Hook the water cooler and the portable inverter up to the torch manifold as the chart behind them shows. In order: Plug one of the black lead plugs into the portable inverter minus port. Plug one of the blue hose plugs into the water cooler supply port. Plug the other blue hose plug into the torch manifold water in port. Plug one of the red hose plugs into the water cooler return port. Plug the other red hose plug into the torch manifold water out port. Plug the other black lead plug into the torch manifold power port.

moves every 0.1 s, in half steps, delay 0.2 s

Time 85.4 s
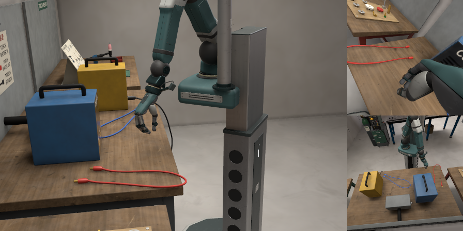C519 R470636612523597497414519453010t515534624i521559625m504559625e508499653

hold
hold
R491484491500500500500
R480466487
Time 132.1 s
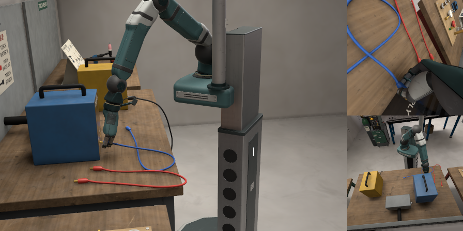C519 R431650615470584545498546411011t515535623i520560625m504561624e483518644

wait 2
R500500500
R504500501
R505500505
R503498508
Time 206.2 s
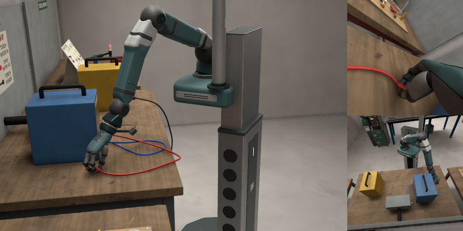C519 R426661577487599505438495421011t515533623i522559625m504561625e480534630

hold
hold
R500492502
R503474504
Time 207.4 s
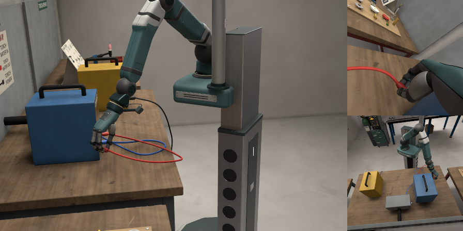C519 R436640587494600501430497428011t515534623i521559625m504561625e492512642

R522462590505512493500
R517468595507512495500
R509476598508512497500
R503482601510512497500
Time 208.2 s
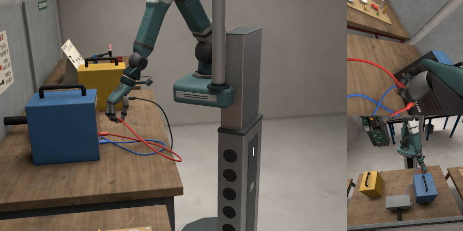C519 R443627623502600509419507442011t516534624i521559625m504560625e504497663

R478500605514508498500
R474502605516506498500
R469506602516504498500
R463508601516500500500
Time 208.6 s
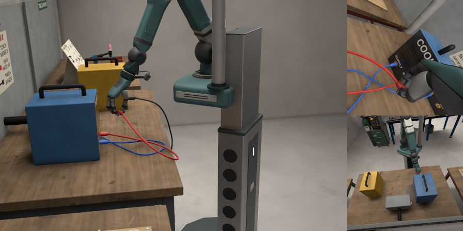C519 R440627646505598519416514448011t516534624i521559625m504560625e504496670

R459512599518498499500
R452514596518494497500
R448516593520488497500
R443518590520484497500
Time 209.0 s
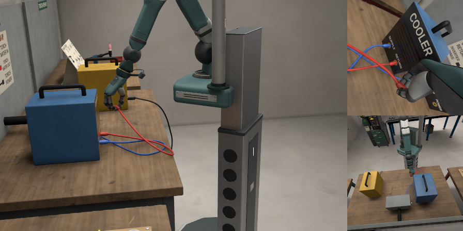C519 R433628663505596528416520449011t516534624i521559625m504560625e498498675

R440524584521478495500
R437528578521472495500
R434530569523464492500
R432532559523458488500
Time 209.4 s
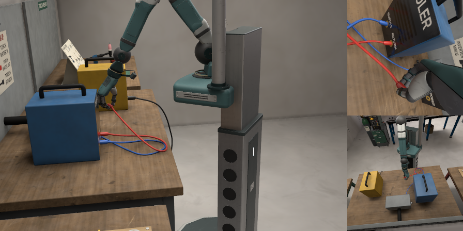C519 R420633682503590544426532441011t516534624i521559625m504560625e488504680

R434534545522452486500
R436536530520450485500
R439536513517448481500
R443534501515448479500
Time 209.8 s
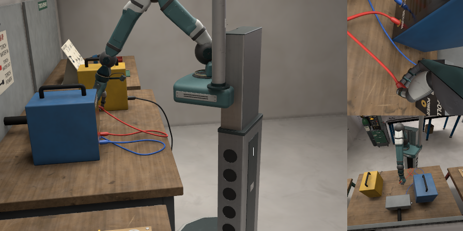C519 R406640692495582557452548427011t516534624i521559625m504560625e475514683

R452532489511452480500
R461526482507460483500
R473520482506468485500
R481514485502476490500
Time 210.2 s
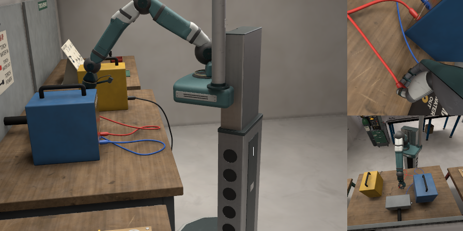C519 R396646691487579560486559420011t517534624i521559625m504560625e465525682

R491508491501488494500
hold
hold
hold
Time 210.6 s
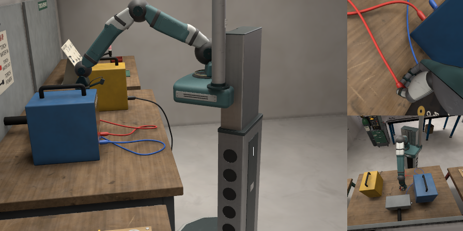C519 R393649689485579560499561420011t517534624i521559625m504560625e463529680

R487496506500500500500
R470494515
R453494523502498500500
R443496527502494500500t501527489
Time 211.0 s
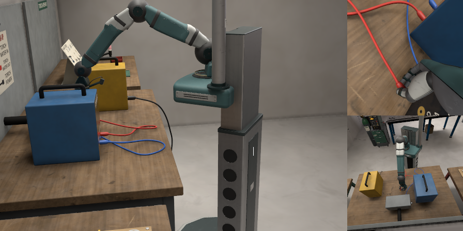C519 R390648690485578560498561420011t517534624i521559625m504560625e462531681

R444504515502484500500
R453514497504474501500
R464514489502478502500
R475506494
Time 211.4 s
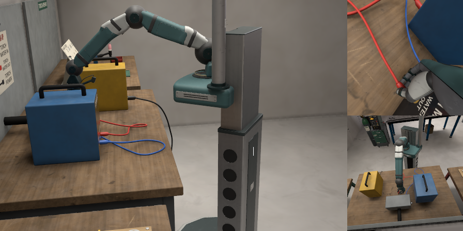C519 R380648694481578560505562421011t517534624i521559625m504560625e457539682

R486502498500496502500
hold
hold
hold
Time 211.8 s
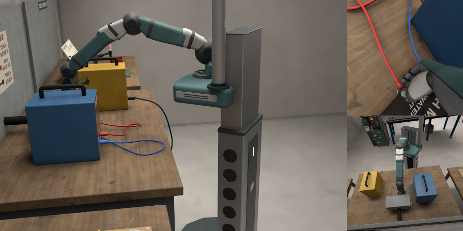C519 R375650692475577559511562423011t517534624i521559625m504560625e456543682

R500498500499504508500
R500498500498506514500
R500498500
R498500500
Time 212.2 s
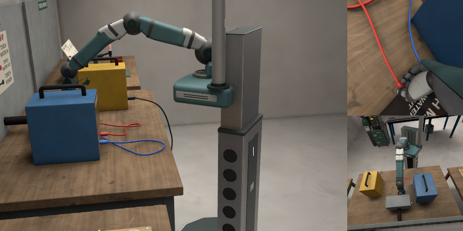C519 R375649692472576559506563422011t517534624i521559625m504560625e457540682

R494500499500500502500t500526488
R494500499
R494500499500500500500
R494500499
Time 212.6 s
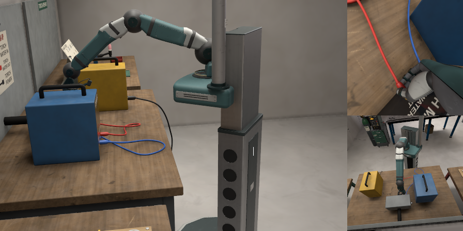C519 R374649692471575559504563422011t516534623i521559625m504560625e457540682

hold
R498498500
R498498500
hold
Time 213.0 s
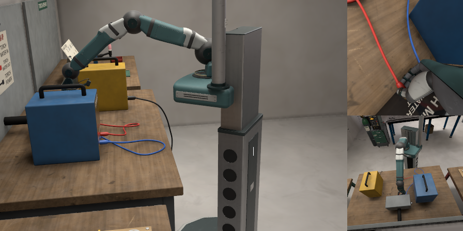C519 R374650692472575559504563422011t516534623i521559625m504560625e457541682

hold
R494498499
R488498498500498500500
R484498498
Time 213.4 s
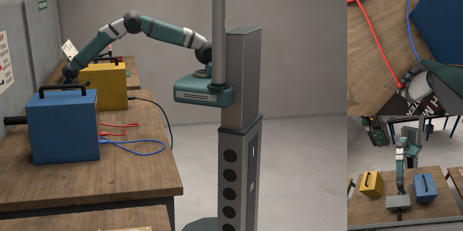C519 R373650692472575559504563422011t516534623i521559625m504560625e456542682

R482498499
R486500498500500500500t499526489m500490495
hold
R490498500
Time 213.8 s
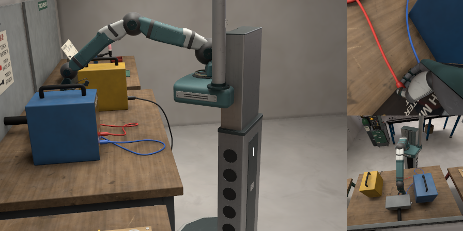C519 R372650692472576559505563422010t518534623i521560625m504560625e456544681

hold
hold
R494498501t498513496i500490497m500495498
R498498500501502504500t501500500i500499500m500499500
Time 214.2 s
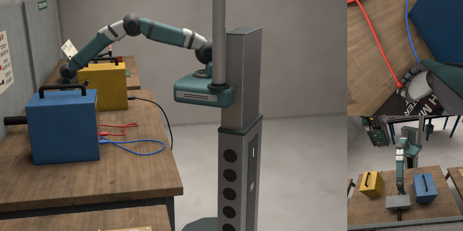C519 R372650692472576559505563422011t517534623i521560625m504560625e456544681

R500498500t500498500i500502500m500502500
Rt500497500i499503500m500503500
R502500502500502500500
R507500503498506500500
